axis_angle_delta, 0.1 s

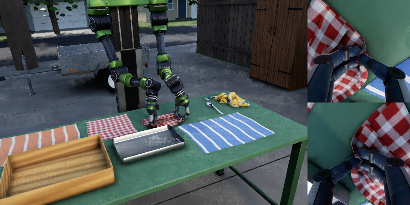R 633 -77 16, -1 2 -100, -83 55 2, 0, tips 0 -5 142, 12 7 144, -12 7 144. L 633 117 16, -3 -2 -100, 82 57 -4, 0, tips 0 6 142, 12 -6 144, -12 -6 144. Base. Camera 1787 -504 673, -86 33 -39, 38 93 -5

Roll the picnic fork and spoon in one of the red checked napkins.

right position: -0.5 0.0 1.7; rotation: -0.12 -0.86 0.49 6.1; thumb: 0.0 0.5 -0.3; index: 0.0 -0.5 -0.2; middle: 0.0 -0.5 -0.2
left position: -0.6 0.0 1.7; rotation: 0.16 -0.89 -0.43 7.0; thumb: 0.0 -0.5 -0.2; index: 0.0 0.5 -0.2; middle: 0.0 0.4 -0.1
base: 0.0 0.0 0.0
